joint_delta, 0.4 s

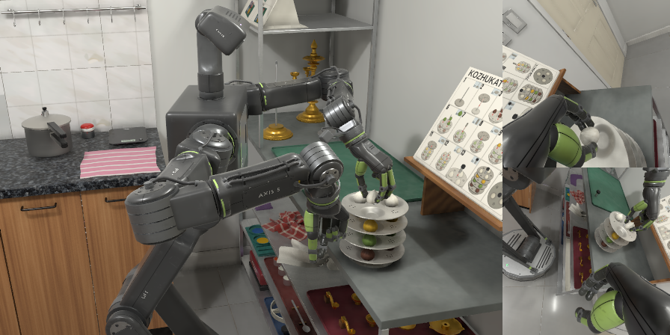R joints 74 100 -61 122 118 -85 -50, 279 -380 223, -7 -22 -97, 26 94 -23, 18, tips 15 31 124, 23 63 126, 6 63 125, -10 40 66, -21 39 60. L joints 97 19 -90 114 61 -74 68, 431 -58 207, 4 2 -100, -85 52 -2, 22, tips 14 -28 124, 24 -63 125, 6 -66 125, -10 -43 56, -22 -42 50. Torso joints 457. Base. Camera 238 -1361 800, -8 92 -37, 100 8 -1

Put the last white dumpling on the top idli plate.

R500500500500500500500499t500501500m500500500r500500500l500500500 L463499474504447514517485t501490497i499504498m500504498r500500500l500500500 B500500500
